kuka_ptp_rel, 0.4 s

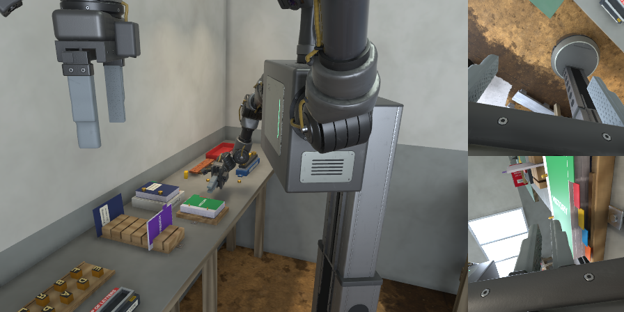R joints 9 74 -87 71 48 66 150, 286 -472 85, 38 90 -24, -5 -24 -97, 13. L joints -14 144 25 99 -81 51 122, 425 443 573, 0 0 -100, 0 -100 0, 110. Torso joints 899. Base. Camera 307 857 668, -8 -95 -31, -100 8 2

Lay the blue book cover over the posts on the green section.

R: PTP_REL {A1 24.13, A2 10.36, A3 -5.25, A4 15.23, A5 -46.58, A6 -6.36, A7 -35.78}
R: GRIP(16.1)
L: PTP_REL {A1 0.16, A2 0.00, A3 0.22, A4 0.31, A5 -0.04, A6 -0.01, A7 0.34}
